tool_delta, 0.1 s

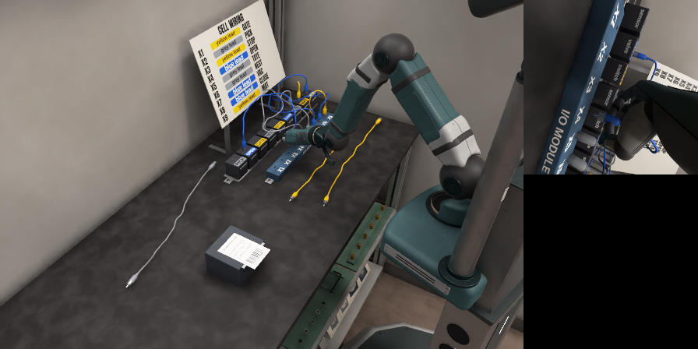R 110 956 1384, 0 45 89, -100 0 0, 2, tips 17 34 106, 21 57 109, 7 45 63. Base. Camera 1027, 0 63 77, 100 0 0

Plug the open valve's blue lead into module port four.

R500500500500500500498t502507497i500490495m500500499 B500500500
